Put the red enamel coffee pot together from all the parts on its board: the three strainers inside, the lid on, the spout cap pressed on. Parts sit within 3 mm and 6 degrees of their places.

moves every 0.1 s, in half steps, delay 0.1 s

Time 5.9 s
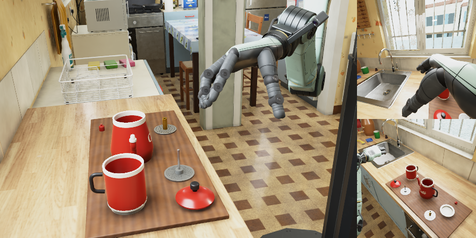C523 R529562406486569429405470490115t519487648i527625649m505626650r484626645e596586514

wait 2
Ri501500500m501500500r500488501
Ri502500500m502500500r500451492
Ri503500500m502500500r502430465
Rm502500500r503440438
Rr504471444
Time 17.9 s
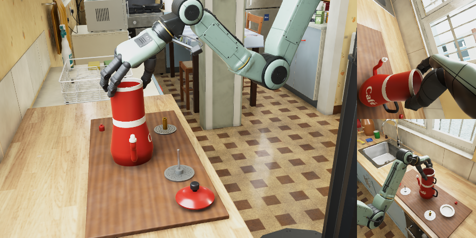C523 R463577485461587530425488435090t519502649i531611650m508612650r486552567e568580519

Rt501497500i500503500m500503500
Rt501492500i500507500m500508500r500498503
Rt500489499m500509500r500499506
Ri500507500r500499507
Rt500496500r500499507
Rt500499500i500503500r501499506
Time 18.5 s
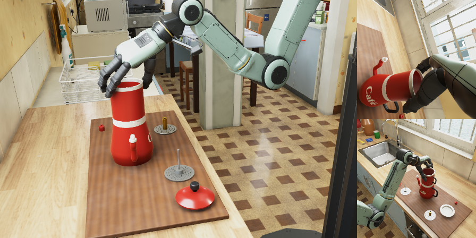C523 R463578485461587530425488435109t520492648i531619650m508621650r486551572e568580519

R500496500m500501500r501498505
R500486500t500497499i500504499m500504500
R500474500
R500458500
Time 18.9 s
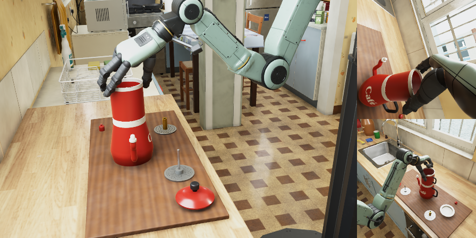C523 R462576485461587530425488435113t520490648i531623650m508623650r487549579e567580519

R500446500
R500454500
R500472500
R500488500
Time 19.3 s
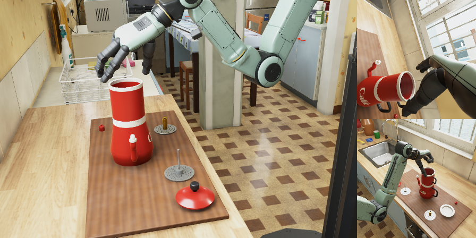C523 R462566485461587530425488435115t520487647i531625649m508625650r487548579e562577516

hold
hold
Ri499500500m500499500
Ri497500500m499482499
Ri493500499m498446482
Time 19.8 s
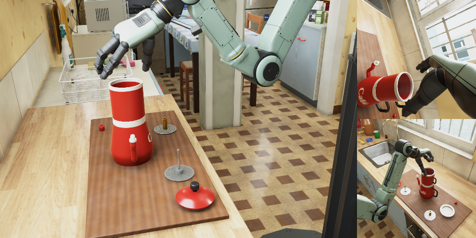C523 R462565485461587530425488435115t520487647i530625649m508625650r487548579e561576516

Ri492500499m499436458
Ri492500499m501450445
Rm502479459
hold
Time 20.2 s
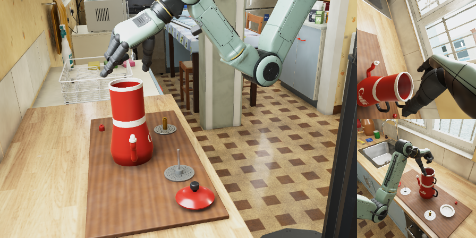C523 R462565485461587530425488435082t520487647i521621650m507555601r487548579e561576516

Rm500499494
hold
hold
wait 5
R511504493499500498500t500505501i500501500
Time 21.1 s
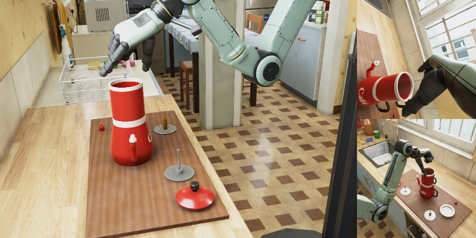C523 R462565485461587530425488435080t520487647i520621650m508552590r487548579e561576516

R524508484495502494500t500509501i500497500
R537516474490506493500t500511501i500493500
R547522468488508490500t500511500i500490500
R550522465487508488500t500511500i500490500
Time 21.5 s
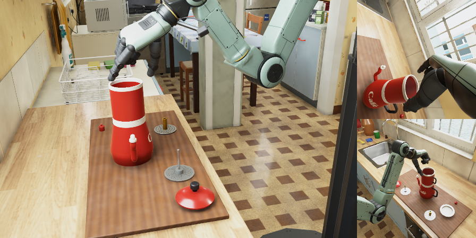C523 R469568481466590526422489438067t520497649i520615650m508552590r487548579e564577515

R551524463487508488500t500511500i500490500
R551526463487508488500t500511500i500490500
R550526465485508487500t500511500i500489500
R548532466485508487500t500511500i500489500
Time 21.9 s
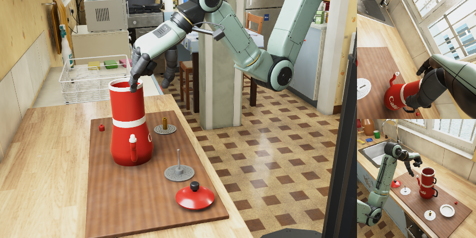C523 R481574472476595518417490444047t520511649i520602650m508552590r487548579e570580514

R545538469485508487500t500510500i500489500
R539546474484508489500t500509500i500489500
R534554477484508489500t500509500i500489500
R526560483484508489500t500509500i501490500
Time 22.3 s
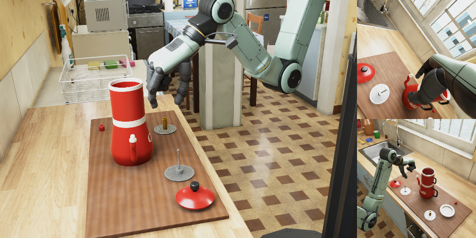C523 R491583465485599508413491451029t520523649i520588650m508552590r487548579e577583516

R521564485486508490500t500509500i500495500
R516564488488506492500t500503500i500496500
R513562491489504495500t500503500
R507548496493504496500t500502499i501494499m500500499
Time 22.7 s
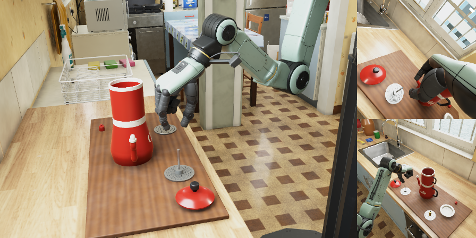C523 R496597462493600499410493457017t520531649i520581650m508552590r487548579e585586521

R502532499t500501500i500499500m500500499
R500514500t500501500m500501500
Rm500500501
R500500500
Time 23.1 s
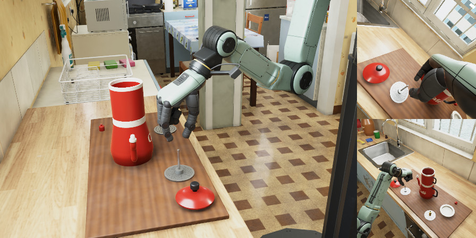C523 R496603461494600497409494458014t520533649i521579650m508552590r487548579e588587523

hold
R500502500t500502500i500498500
R499512496t499505500i500494500
R500526492
R503538490t500504500
R500544492i501496499m500500499
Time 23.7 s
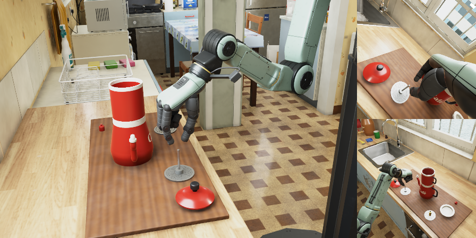C523 R496606460494600498409494458008t519536649i521575650m508552590r487548579e589587523

R499534496t501504499i501495499m500500496r500500497
R501518498t500499500i500499500m500500499r500500501
R500506500t500501500i500502500m500500501r500500501
hold
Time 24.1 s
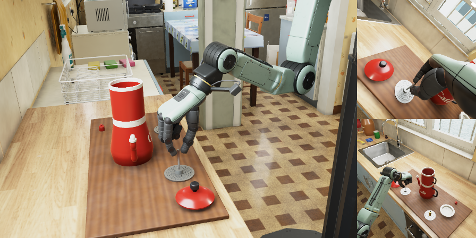C523 R496613459494600498409494458003t520540648i522570650m508552587r487548578e591587524

hold
R500500500i500500501
Rt500504500i500497500
Ri500496500
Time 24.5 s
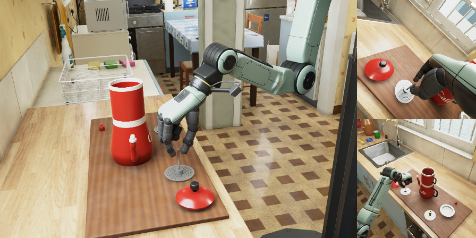C523 R496614459494600498409494458004t520540648i522573650m508552590r487548580e591587524

Rt500504500i500495500
Rt500504500i500496500
Rt500504500i501495500
Rt500504500i501495500
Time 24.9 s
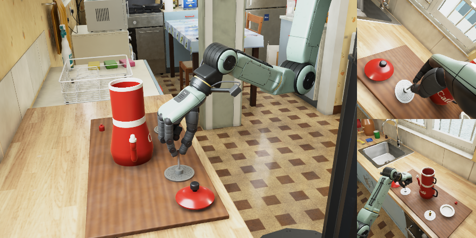C523 R496614459494600498409494458000t520544649i522568650m508552590r487548580e591587524

Rt500501499i500498499
Rt500503498i500496498m500500497r500500497
Rm500499496r500500496
Rt500506499i501495499
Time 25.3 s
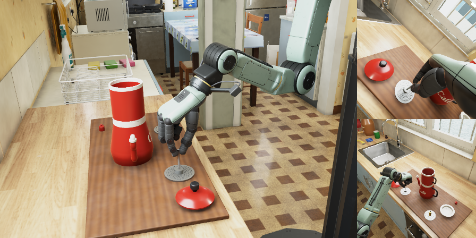C523 R496614459494600498409494458000t520545648i522566650m508552588r487548578e591587524

Rm500500496r500500497
hold
R500498500t501505499m500501497r500501498
R500488500
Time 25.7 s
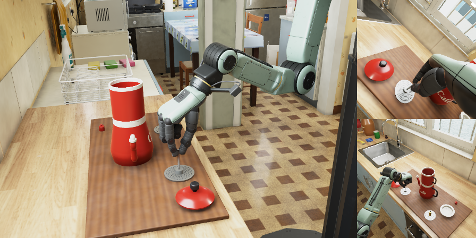C523 R496614459494600498409494458000t519545649i522567651m508552583r487548575e591587524

R499472502499500502500
R497446503499502502500
R494422505499504502500
R492406506499506502500
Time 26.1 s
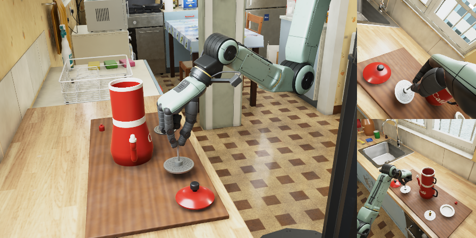C523 R496605459493600497409492459000t520545649i522567651m508553582r487549574e590587523

R489402509499508502500
R486400511499510504500
R488398511499510504500
R489398509499508502500
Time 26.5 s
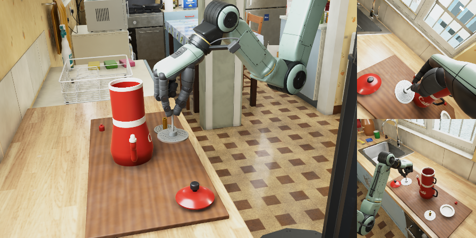C523 R493583461490599496407489465000t520545649i522567651m508553582r487549574e582584518

R486398511499508502500
R478402516499510504500
R469410526499512504500
R452432542501512502500
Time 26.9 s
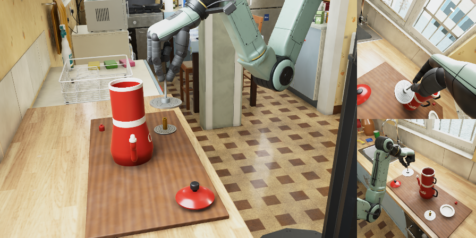C523 R489561465486599496405486472000t520546649i522567651m508553582r487549574e569578510

R436454554501510504500
R426476559499510504500
R425492563499510504500
R433498557499508504500
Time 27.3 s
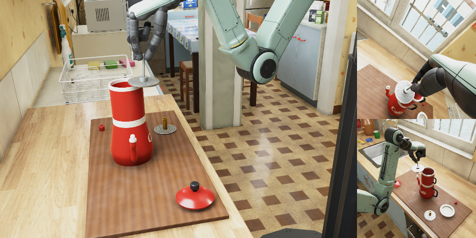C523 R475553477484599497403484480000t520546649i522567651m508553582r487549574e557572510

R447500545499506504500
R464500531501504504500
R478500516501504504500
R491500508
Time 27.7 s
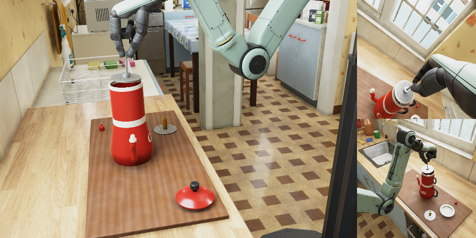C523 R464553486482598497403482484000t520546649i522567651m508553582r487549574e551570515

hold
hold
R500498500
R500500500
